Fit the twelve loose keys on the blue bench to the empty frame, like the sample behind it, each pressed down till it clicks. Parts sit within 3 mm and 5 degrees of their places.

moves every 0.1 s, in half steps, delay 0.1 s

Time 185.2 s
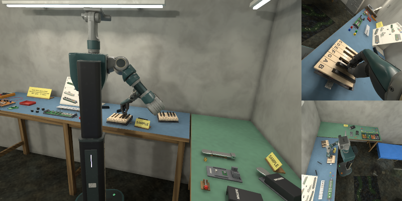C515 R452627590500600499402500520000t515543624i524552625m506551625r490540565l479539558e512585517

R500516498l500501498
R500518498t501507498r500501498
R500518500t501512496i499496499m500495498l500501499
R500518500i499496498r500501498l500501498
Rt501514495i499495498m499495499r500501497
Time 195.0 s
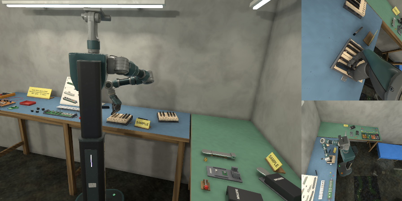C515 R429625595471596506593529479006t515535624i525555626m506556625r490543556l478542551e495551600

hold
hold
hold
Rt503513496i497491496
hold
hold
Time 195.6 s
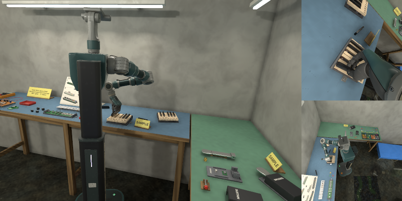C515 R429626594471596506593529480006t515535624i524555626m506556625r490543556l478542551e495552600

R498502498500504500500
R500506498500508498500
R502508498499510496500
R503508497
R503508497500502498500
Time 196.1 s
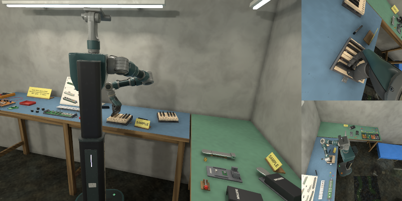C515 R429628594473596507593528475006t515535624i524555626m506556625r490543556l478542551e494553600

R502506498499500494500
R495504497497500486500e473500516
R487504499494500475500e442494533
R486506501493500469500e423488541
R486504501494500471500e424484537
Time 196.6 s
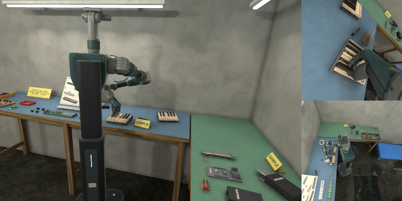C515 R429629594484599504595516474006t515534624i524555626m506556625r490543556l478542551e488553603

R490504500495502479500e441482527
R494504499497502488500e461480519
R498506498499500494500
hold
hold
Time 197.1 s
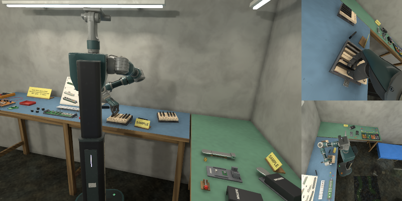C515 R428631595498600501597502474006t515534624i524555626m506556625r490543556l478542551e475549609

hold
hold
Ri498492498
hold
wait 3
R498500498t502510497i499494497m500496498
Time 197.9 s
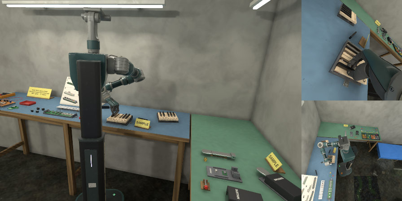C515 R428631595498600501597502474006t515534624i524555626m506556625r490543556l478542551e475549609

Rt501504499i500498499m500499499
Rt500499500i500501500m500501500
Rt500499500i500501500m500501500
Rt500498500i499502500m500502500
Rt500498500i499502500m500502500
Rt500497500i499503500m500503500
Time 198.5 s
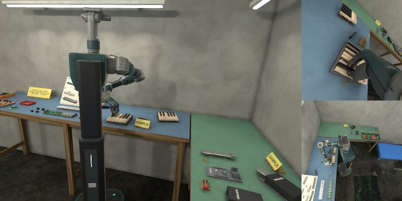C515 R428631595498600501597502474010t515532625i524557626m506558625r490543556l478542551e475549609

Rt500499500i500504500m500502500r500499502l500499501
R499498496t500501500r500498503l501498503
R499496496t500502500i501502499r500498507l501498506
R498492498r500500504l500499503
R498484498r500499503l500500502e497480507
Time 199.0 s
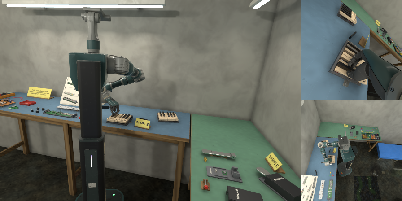C515 R428631594498600501597502474015t515531625i523561626m506561625r490542558l478541553e475549609

R497480497500496500500r500500502l500500502e494474510
R495482497500492498500e488472511
R495486497499488496500r500500502e484478510
Rr500500502l501500501e487484507
Rl501500501
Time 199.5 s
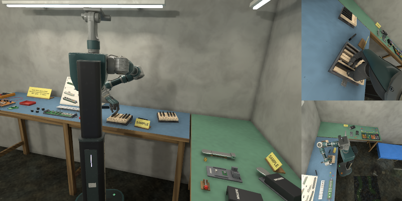C515 R428627594499600500598501479014t515532625i524561625m506561625r490541564l478540558e473544611

hold
Rt500504500i500498500m500498500r500499501l500499501
Rt500506500i500496500m500495500
Ri500496500
Rt500506500i500495500m500495500
